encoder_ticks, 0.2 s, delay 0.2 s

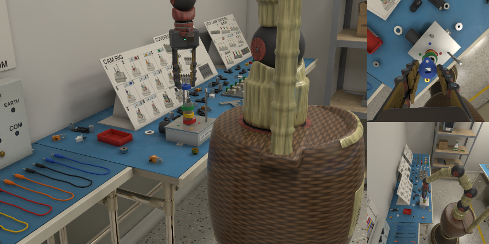R joints 37 2 35 103 0 40 12, 410 -285 215, -1 0 -100, -76 -65 0, 38. Torso joints 281. Base. Camera -191 1031 615, 39 -85 -35, -91 -41 -2
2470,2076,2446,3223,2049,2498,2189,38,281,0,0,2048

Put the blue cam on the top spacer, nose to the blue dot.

2479,2081,2449,3222,2050,2491,2186,29,281,0,0,2048
